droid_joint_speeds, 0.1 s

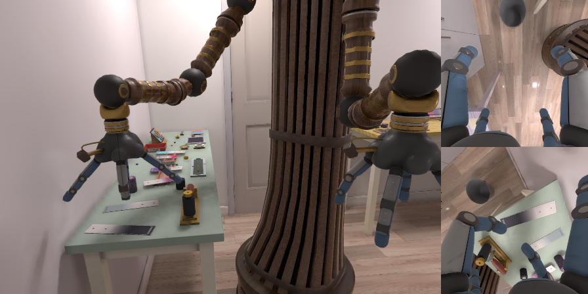R joints 7 38 -31 63 18 -95 140, 780 -122 128, 0 0 -100, -49 -87 0, 50, tips 0 -34 164, 146 0 158, 0 35 164, -146 0 158. L joints 24 4 6 110 0 -114 61, 492 466 146, 0 0 -100, 0 -100 0, 195, tips 0 110 179, 110 0 179, 0 -110 179, -110 0 179. Torso joints 567. Base. Camera 1095 537 445, -71 -65 -27, -67 74 -4

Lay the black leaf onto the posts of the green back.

[-0.10, -0.08, 0.25, -0.16, -0.17, 0.18, 0.89, 0.75, 0.000, 0.000, 0.000, 0.000, 0.000, 0.000, 0.000, 0.000, 0.000, 0.000, 0.000, 0.000, 0.00, 0.00, 0.00, 0.00, 0.00, 0.00, 0.00, 0.00, 0.000, 0.000, 0.000, 0.000, 0.000, 0.000, 0.000, 0.000, 0.000, 0.000, 0.000, 0.000, 0.001, 0.000, 0.000, 0.00]
